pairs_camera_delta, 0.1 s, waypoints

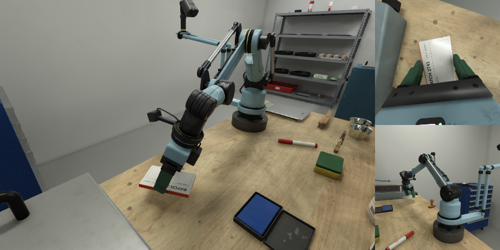R -52 127 482, -37 78 50, 27 -42 86, 75. Camera 400, 1 -89 -45

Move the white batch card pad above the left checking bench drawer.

position x=+59 y=-33 z=+63 rotation rx=-0.1 ry=+26.5 rz=+13.2 grip=-5
